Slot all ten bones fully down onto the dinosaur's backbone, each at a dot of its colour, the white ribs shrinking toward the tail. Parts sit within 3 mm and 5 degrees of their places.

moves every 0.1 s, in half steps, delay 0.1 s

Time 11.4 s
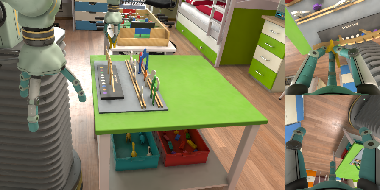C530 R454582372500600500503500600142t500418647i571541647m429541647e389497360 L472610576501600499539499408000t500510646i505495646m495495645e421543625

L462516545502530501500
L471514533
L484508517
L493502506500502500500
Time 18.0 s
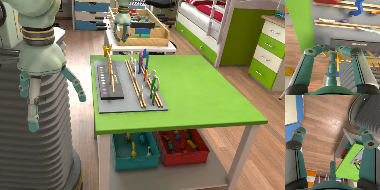C530 R454582372500600500503500600142t500418647i571541647m429541647e389497360 L485615597500600500572500431016t500516647i514492647m486492646e422546625

L548514526501452498500
L548514526501454498500
L545516527501454498500
L547514528501454498500
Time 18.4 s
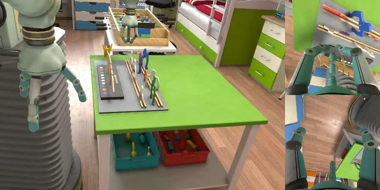C530 R454582372500600500503500600142t500418647i571541647m429541647e389497360 L494618602500600500589500455016t500516647i514492647m486492646e428546622

L546518526500452500500
L546518526500452500500t500504500i504498500m496498500
L546520526500452500500t500505500
L544522525503454499500i504498500
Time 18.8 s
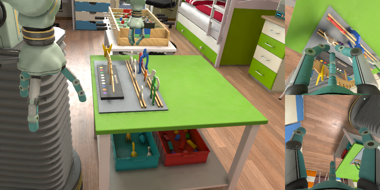C530 R454582372500600500503500600142t500418647i571541647m429541647e389497360 L502622607500600499599500483016t500516647i514492647m486492646e435548618

L542528524503456499500
L538534523501462498500
L526536515501476498500
L512532507500488500500
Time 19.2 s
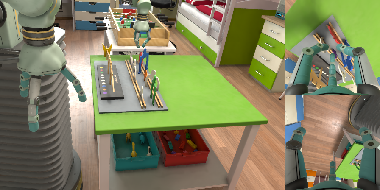C530 R454582372500600500503500600142t500418647i571541647m429541647e389497360 L512627612500600500599500514026t500521647i518490647m482490646e443552613

L502520501
hold
hold
hold
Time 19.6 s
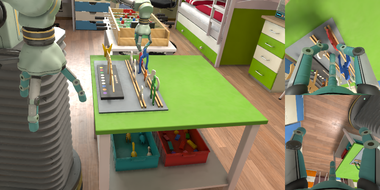C530 R454582372500600500503500600142t500418647i571541647m429541647e389497360 L514632613500600500598500520026t500521647i518489647m482490646e445555611

L497498501
hold
L497506501
L496516498
L496530498
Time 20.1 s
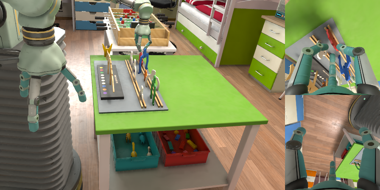C530 R454582372500600500503500600142t500418647i571541647m429541647e389497360 L513633613500600500598500520026t500521647i518489647m482490646e445555611

L498538499t500496500i496502500m503502500
L498536499t500495500m504502500
L498526499t500495500i496503500m504502500
Lt500495500i496503500m504502500
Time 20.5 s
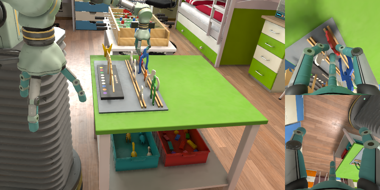C530 R454582372500600500503500600142t500418647i571541647m429541647e389497360 L513640613500600500598500520019t500517647i515491647m485491647e446559610

Lt500495500i496503500m504502500
L498498499t500495500i495502500m504503500
L497496501i495503500m504503500
L497484501t500500499i500500499m505503500
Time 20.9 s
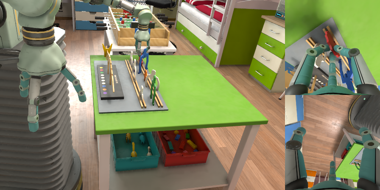C530 R454582372500600500503500600142t500418647i571541647m429541647e389497360 L513641613500600500598500520010t500513647i511493647m488493647e446560609

L496468498501502498500i501500499m505503499
L493444495501510498500t500492497i492505496m508505496
L488426493500518500500t500479489i476514484m521513484
L481420488500530500500t500469480i466521470m531519470
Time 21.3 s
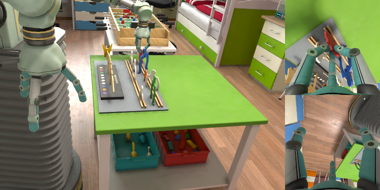C530 R454582372500600500503500600142t500418647i571541647m429541647e389497360 L513635612501600500599499516005t500512647i508494646m493494647e445557611

L473424482500540500500t500467476i467522467m533522465
L466430477500546500500t500468477i467521466m533521465
L463434474499546502500t500469477
L461436473499546502500
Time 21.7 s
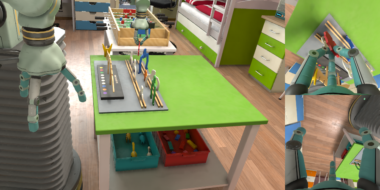C530 R454582372500600500503500600142t500418647i571541647m429541647e389497360 L508622609501600500600499492000t500510646i503494644m496495645e440549615

L460438470500548500500i470521468
L457442469500548500500
L453444467500548500500t500470478
L452446465499546502500
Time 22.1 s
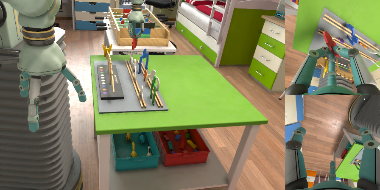C530 R454582372500600500503500600142t500418647i571541647m429541647e389497360 L501611604501600500593500463000t500510646i502494644m496495645e433544619

L452448465499546502500
L450452464499546502500
L448454463500548500500
L445458460498548499500
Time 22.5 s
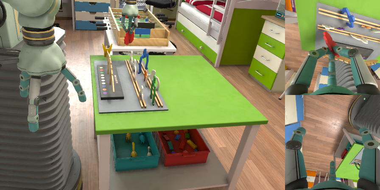C530 R454582372500600500503500600142t500418647i571541647m429541647e389497360 L493603597500600500579500438000t500510646i502494644m496495645e427540622

L443462459497548501500
L443466459499546502500
L442472458499546502500
L441480456500546500500e477488508
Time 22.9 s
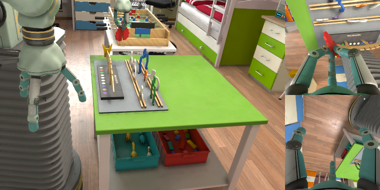C530 R454582372500600500503500600142t500418647i571541647m429541647e389497360 L483596590500600500557500418000t500510646i502494644m496495645e422538624

L439488455500548500500
L439498455500546500500m532521466
L439508455499544502500
L448514463499532502500
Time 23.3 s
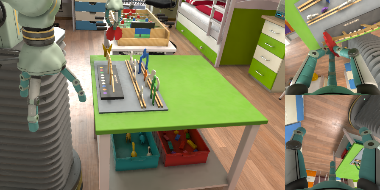C530 R454582371500600500503500600142t500418647i571541647m429541647e389497360 L473595582500600500531500405000t500510646i502494643m496495645e418537626

L461516473499520502500
L479510487
L492504494
hold
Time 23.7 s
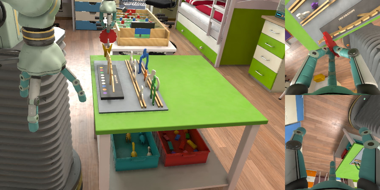C530 R454582372500600500503500600142t500418647i571541647m429541647e389497360 L466598578500600500519500402000t500510646i502494644m495495645e416538627

hold
hold
L498510499497502501500
L498526499497504503500
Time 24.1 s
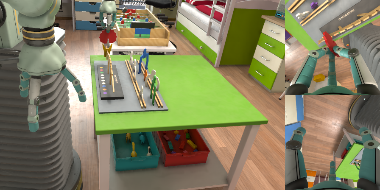C530 R454582372500600500503500600142t500418647i571541647m429541647e389497360 L467598577499600500519500402000t500510646i502494643m495495645e416539627

L499552502496508505500
L499572502495512507500
L499574502
L498564499
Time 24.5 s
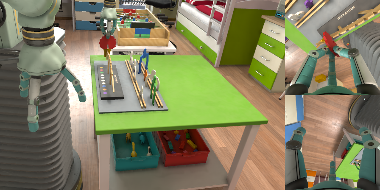C530 R454582371500600500503500600142t500418647i571541647m429541647e389497360 L467608577496600497514498401000t500510646i502494643m495495645e417541627

L498550499500502500500
L498542499
L497540501
L497540501
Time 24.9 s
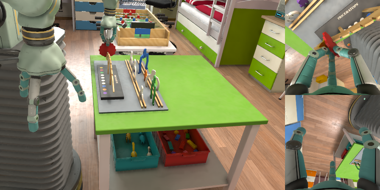C530 R454582371500600500503500600142t500418647i571541647m429541647e389497360 L467617577495600497512498401000t500510646i502494643m495495645e419545626

L497538501
L497534501
L497522501
hold
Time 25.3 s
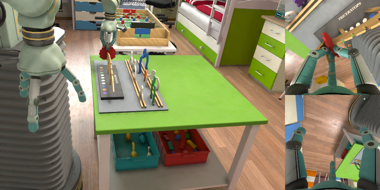C530 R454582371500600500503500600142t500418647i571541647m429541647e389497360 L467621577496600497512498401000t500509645i502494643m495494645e420546626

hold
hold
L497506503t500484491i484513487m519513486
L496498505t500501500i500501500m500501500
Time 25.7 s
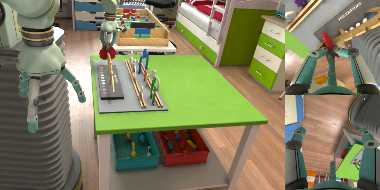C530 R454582371500600500503500600142t500418647i571541647m429541647e390497360 L467621577496600497512498401000t500509645i502493643m495494645e420547626

L496496505t500502500i501500500m499500500
Lt500502500i502499500m498499500
L497494503t500502499i503499499m498498499
L497490501t500504500i506498501m495497500
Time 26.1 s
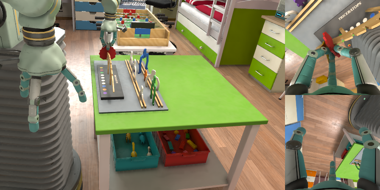C530 R454582371500600500503500600142t500418647i571541647m429541647e389497360 L467621577495600497512497401005t500513646i504492644m492493646e419547626

L497480501t500506500i508499502m495498500
L498470499t500505501i508499502m495498501
L502460494500498500500t500501501i506500502
L510456487500496500500t500502500i507498501m495498500e514476493
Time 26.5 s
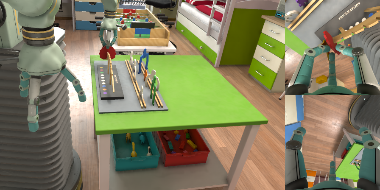C530 R454582371500600500503500600142t500418647i571541647m429541647e389497360 L467619578495600497512497401016t500519646i511491645m487491646e419546626

L524460469500484500500t500502500m496499500
L540470452502472501500
L550480438502462501500
L553486435502458501500
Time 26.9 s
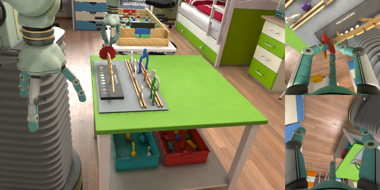C530 R454582372500600500503500600142t500418647i571541647m429541647e389497360 L471612573496600497521498402025t500521646i517489646m483490646e424542624

L554488434500456500500
L553490435501456498500
L553492435503456499500
L555494436503456499500
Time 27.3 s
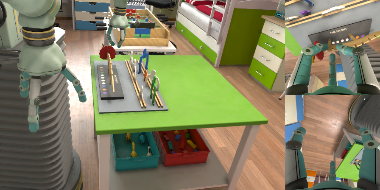C530 R454582371500600500503500600142t500418647i571541647m429541647e389497360 L481610561496600497546499411025t500521646i518489646m482490646e437539616

L555496436502456501500
L554496434500456500500
L553498435501456498500
L553498435501456498500
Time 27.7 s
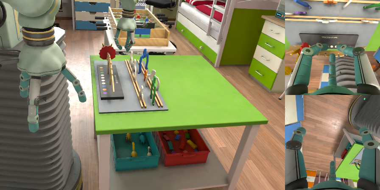C530 R454582371500600500503500600142t500418647i571541647m429541647e389497360 L492610548496600497571500429026t500521646i518489646m482490646e449539606

L553498435503454499500
L553500435503454499500
L553500435503456499500
L555502436501456498500
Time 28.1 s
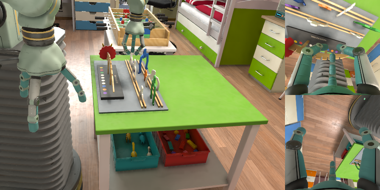C530 R454582371500600500503500600142t500418647i571541647m429541647e389497360 L502610536497600498588501452026t500521646i518489646m482490646e459540594

L555502436501456498500
L554502438502456496500
L552504437503456497500
L552506437503456497500
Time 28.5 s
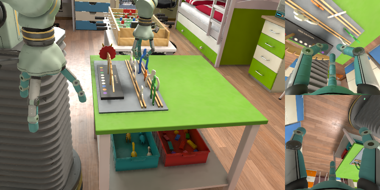C530 R454582371500600500503500600142t500418647i571541647m429541647e389497360 L512611525499600498597501478026t500521646i518489646m482490646e467542581

L553508435503456499500
L552510437501458498500
L548516442501464498500
L542522451501472498500
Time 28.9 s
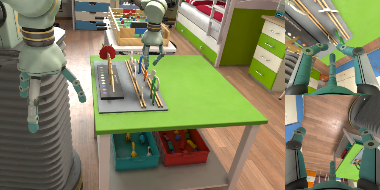C530 R454582371500600500503500600142t500418647i571541647m429541647e389497360 L522613513499600500600501504026t500521646i518489646m482490646e473544565

L527528468501484498500
L512526486
L501518498
hold
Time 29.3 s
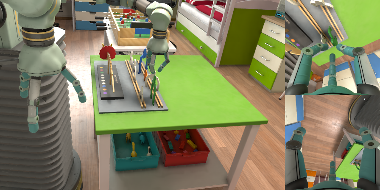C530 R454582371500600500503500600142t500418647i571541647m429541647e389497360 L527618507500600500599500514026t500521646i518489646m482490646e476548555

hold
hold
hold
L499506502
L498514504
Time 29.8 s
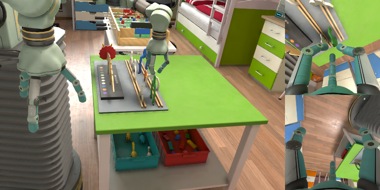C530 R454582371500600500503500600142t500418647i571541647m429541647e389497360 L527618507500600500599500514026t500521646i518489646m482490646e476549555

L498528504
L498534504t500496500i497502500m503502500
L497534503t500495500i496503500
L497524503m503502500
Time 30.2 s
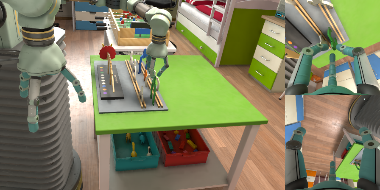C530 R454582371500600500503500600142t500418647i571541647m429541647e389497360 L527623507500600500599500514024t500520646i518489646m483490646e476552555

L497512503t500495500i496503500m504502500
Lt500495500i496502500
Lt500495500i496502500m504502500
L497496501t500495500i496503500m504502500
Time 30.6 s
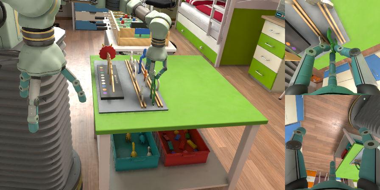C530 R454582371500600500503500600142t500418647i571541647m429541647e389497360 L527626508500600500599500514012t500513647i512493647m487492646e476554555

L497484501t500499500i499501500m500501500
L497470501t500488493i485510490m515509491
L493442506t500476484i471517476m528517477
L488418512500502500500t500469476i466521465m534521466
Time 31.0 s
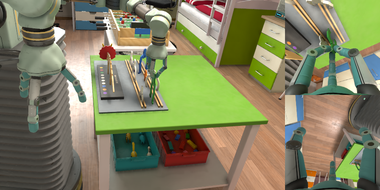C530 R454582371500600500503500600142t500418647i571541647m429541647e389497360 L527624507500600500599500514007t500512647i509494646m490493646e476553555

L477406525500512500500i471521470m528520471
L466408535500522500500t500470478i469521469m530520470
L455422544500534500500t500471479
L451432549500540500500
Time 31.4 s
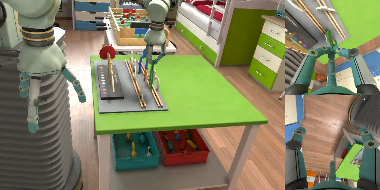C530 R454582371500600500503500600142t500418647i571541647m429541647e389497360 L523608512500600500600499505001t500509645i505494644m495493643e474543561

L449444555499544502500
L446450557499546502500
L443456559499546502500
L442460560500546500500
